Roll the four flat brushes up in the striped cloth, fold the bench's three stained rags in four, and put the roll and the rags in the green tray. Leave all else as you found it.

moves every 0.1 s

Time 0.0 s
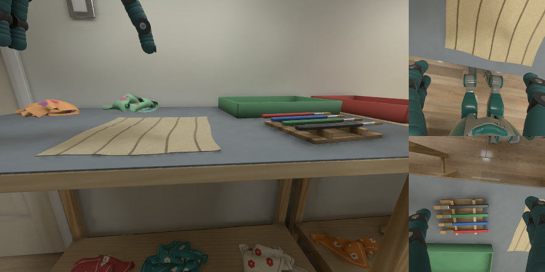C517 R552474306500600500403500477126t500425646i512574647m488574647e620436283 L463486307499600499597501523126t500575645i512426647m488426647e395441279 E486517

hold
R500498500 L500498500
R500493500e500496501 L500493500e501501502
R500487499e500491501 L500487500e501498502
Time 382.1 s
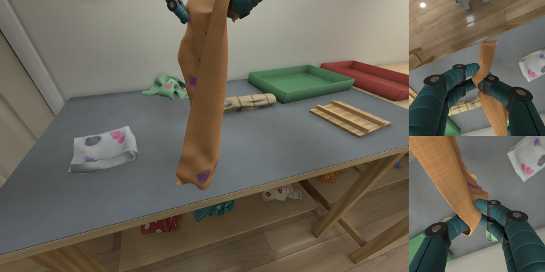C538 R493501337500600500401500514000t500496646i512505648m488504648e558438302 L505498294500600500401500512000t500504643i512496646m488496646e451406254 E485538

R488498510500495500500 L490503504499486500500
R490499509500496500500 L491503503499487500500
R494500507500498500500 L495503500500491500500
hold
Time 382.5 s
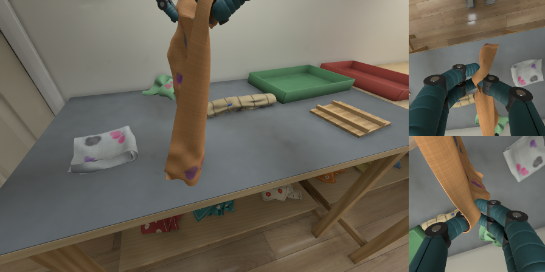C538 R488501340500600499400500508000t500496646i512505648m488504648e552440302 L501499296500600501400500495000t500504643i512496646m488496646e450406253 E485538

hold
L501500497499500500500
hold
hold
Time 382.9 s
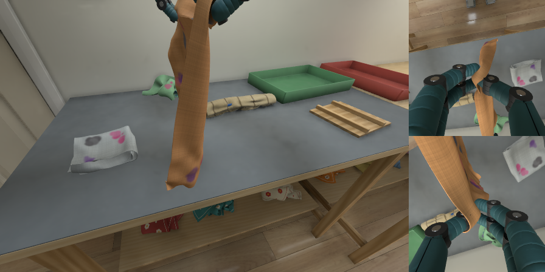C538 R488501340500600499400500508000t500496646i512505648m488504648e552440302 L501499296500600501400500494000t500504643i512496646m488496646e450406253 E485538

hold
hold
hold
hold
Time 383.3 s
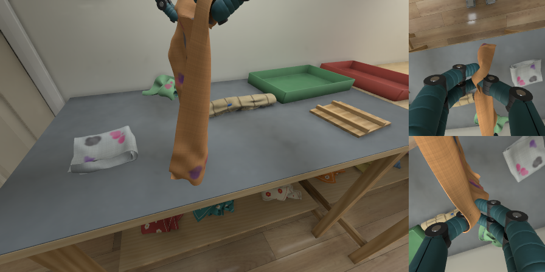C538 R488501340500600499400500508000t500496646i512505648m488504648e552440302 L501499296500600501400500494000t500504643i512496646m488496646e450406253 E485538

hold
hold
hold
L501501495t500488494i500511495m500511495
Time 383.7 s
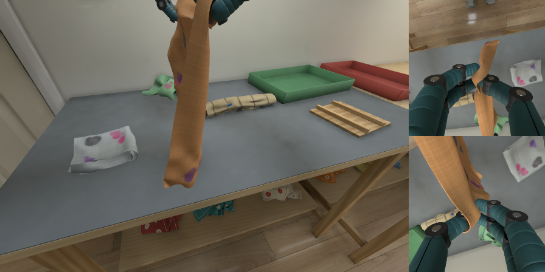C538 R488501340500600499400500508000t500496646i512505648m488504648e552440302 L501499296500600501400500494000t500504643i512496646m488496646e450406253 E485538

L502501493t500492496i500508496m500508496
L502500492t500494497i500506497m500506497
L503500491t500495498i500505498m500505498
L503501491t500496499i500504499m500505498
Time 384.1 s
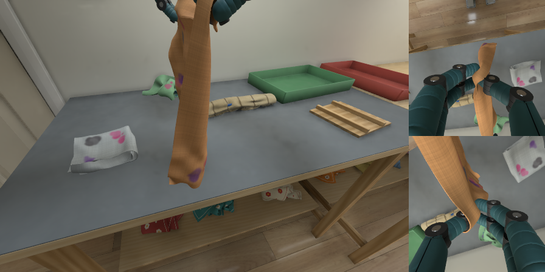C538 R488501340500600499400500508000t500495646i512505648m488504648e552440302 L501499294500600501400500494000t500505644i512496646m488493647e450405252 E485538

L503501490t500497499i500503499m500505498
hold
Lt500497499
R500500500500500500500 L500500500500500500500t500497499i500502499m500505498
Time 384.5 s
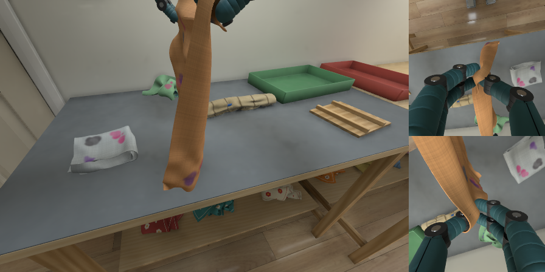C538 R488501339500600499400500508000t500495647i512504648m488504648e553440302 L502499293500600502400500494000t500507645i512496647m488493647e450404252 E485538

hold
hold
hold
hold
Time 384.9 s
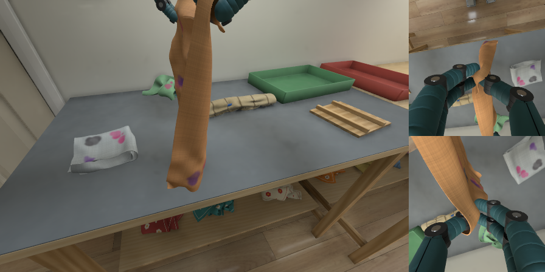C538 R488501339500600499400500508000t500495647i512505648m488504648e553440302 L501499294500600502400500494000t500507645i512496647m488493647e450404252 E485538

hold
R501499501 L500501498499498500500t500495498i500504498m500506497
R502499501 L500501498498496500500t500489495i500509496m500511495
R502498500501501500500 L501501499498495500500t500482491i500514493m500517492
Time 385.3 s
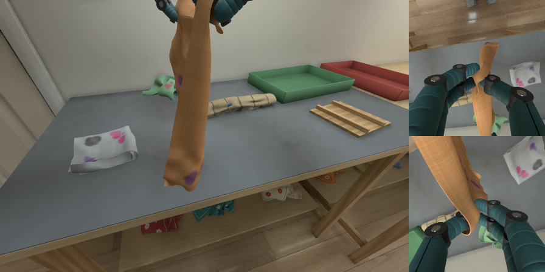C538 R489501339500600499400501508000t500495647i512505648m488504648e553439302 L501499294500600501400500491000t500506645i512496647m488493647e450404252 E485538

R502499500 L501502499498496500500t500481490i500515492m500518491
R502499501501500500500 L500502498498497500500i500516492
L500501498
Lt500482490
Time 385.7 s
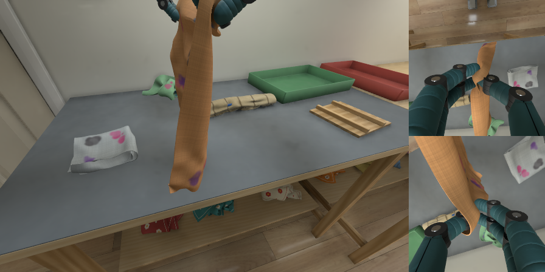C538 R489501339500600500400500508000t500495647i512505648m488504648e554439302 L501500294500600500401500487000t500505644i512496646m488494647e451405252 E485538

hold
hold
hold
R489501498 L490502495
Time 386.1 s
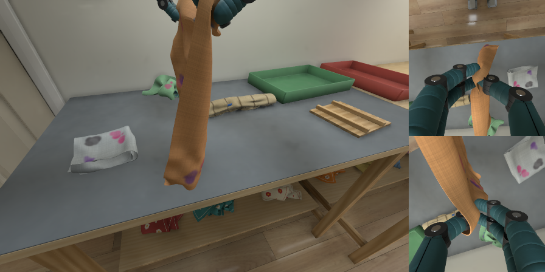C538 R489501339500600500400500508000t500495647i512505648m488504648e554439302 L501500294500600500401500487000t500505644i512496646m488494647e451405253 E485538

R478502495 L479504492
R473502494500499500500 L473506491
R473501494 L473506491
R473501494501499500500 L474505491
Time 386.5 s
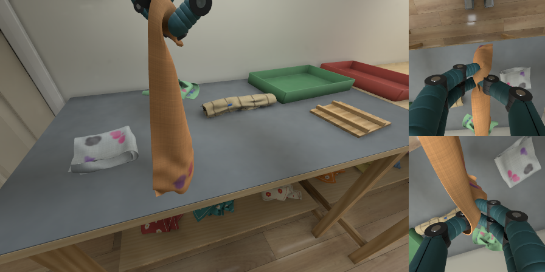C538 R479502336500600499400500507000t500495647i512505648m488504648e545441301 L491502291500600500401500487000t500505644i512496646m488494647e443403250 E485538

R474501494501499500500 L474505491
R474502494501499501500e475501493 L474506491
R476503494500499501500 L476506492
R487505498500499500500 L488508495
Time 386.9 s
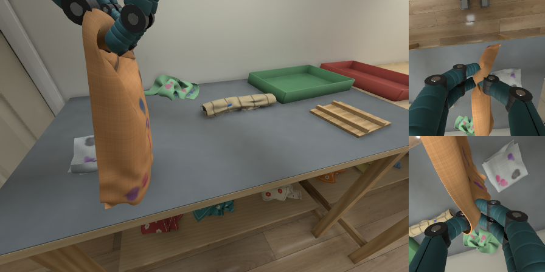C538 R468503333500600500400500505000t500495647i512505648m488504648e534442298 L480504288500600500401500487000t500505644i512496646m488494647e435402247 E485538

R501509502 L500511498
R508510504 L507512501
R509510504 L509512501
R508510503 L508512500
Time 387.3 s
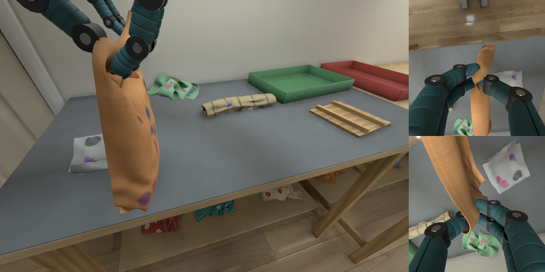C538 R469507333500600499400500505000t500495647i512505648m488504648e535444299 L481508289500600499401500487000t500505644i512496646m488494647e437404250 E485538

R508510504 L508513500
R512512505 L512514502500501500500
R516514506 L516515503
R518514507 L518515503500502500500
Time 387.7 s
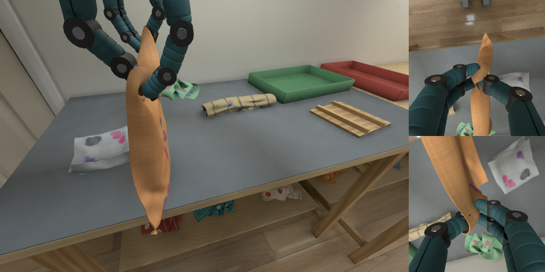C538 R474513334500600500400500505000t500495647i512505648m488504648e540446301 L486514290500600500401500488000t500505644i512496646m488494647e443407254 E485538

R517514506 L518515503
R517514506 L517515503
R517515506e515502504 L517515502499502499500
R517515506 L518515503
